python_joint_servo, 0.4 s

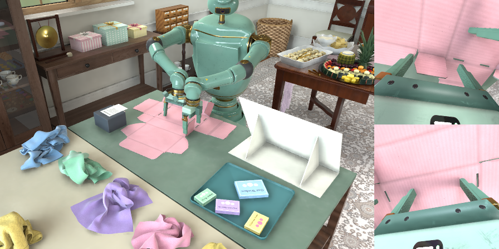R joints 107 9 -110 77 106 -79 95, 600 -25 796, 22 -1 -98, -3 -100 0, 110. L joints 98 9 -89 44 118 -102 -26, 670 117 821, 0 -1 -100, -100 5 -1, 110. Torso joints 207. Base. Camera 1829 748 1625, -74 -42 -52, -50 87 1
right.servo_j([1.859, 0.158, -1.928, 1.350, 1.858, -1.377, 1.663])
right.gripper.move(0.110)
left.servo_j([1.711, 0.157, -1.557, 0.773, 2.058, -1.787, -0.448])
left.gripper.move(0.110)
torso.move(0.207)
base.move(0.000, 0.000, 0.000)

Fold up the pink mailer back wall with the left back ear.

right.servo_j([1.837, 0.153, -1.934, 1.336, 1.842, -1.361, 1.650])
left.servo_j([1.766, 0.246, -1.603, 0.977, 2.119, -1.804, -0.320])
torso.move(0.206)
